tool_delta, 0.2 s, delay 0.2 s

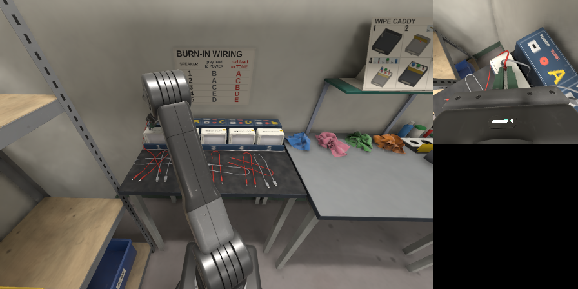R -356 474 778, -55 79 28, 44 -1 90, 6. Base. Head 3 38. Camera 623, 0 62 79, 100 0 0

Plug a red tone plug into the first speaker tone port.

R491500510500500500494 B500500500
